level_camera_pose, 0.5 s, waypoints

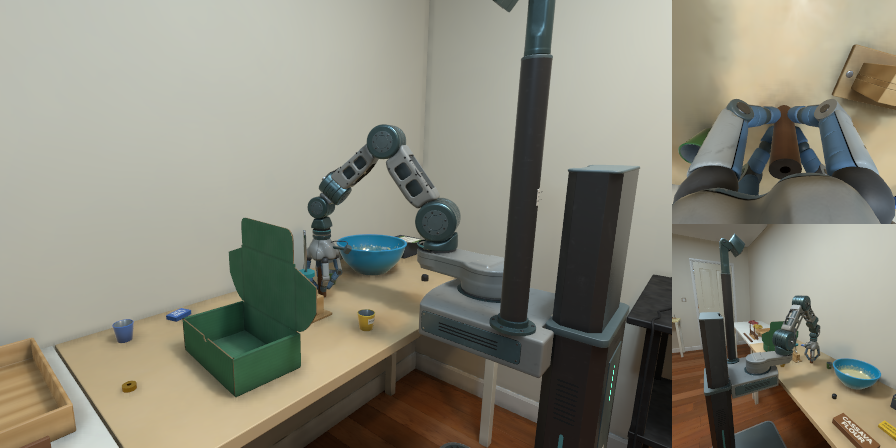R -46 456 1246, 0 100 0, -97 0 -23, 21, tips 0 -19 156, 20 0 157, 0 21 157, -20 0 157. Base. Camera 504, 0 20 98, 100 0 0
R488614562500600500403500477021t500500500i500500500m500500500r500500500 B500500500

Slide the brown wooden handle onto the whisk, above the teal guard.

R488603561500600500403500477006t500509496i484500492m500485493r516500492
